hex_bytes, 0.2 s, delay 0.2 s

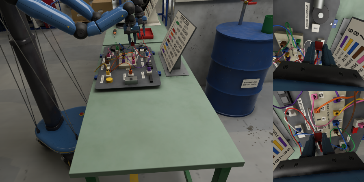R -46 465 1277, 4 98 17, -100 5 -6, 23. L 22 464 1415, 12 97 -20, 99 -12 4, 23. Base. Camera 634, -2 56 83, 100 4 0

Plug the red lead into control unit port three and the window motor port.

8A181883C7E9603824FFF8AA7CC83F8616017B9FFF800800800
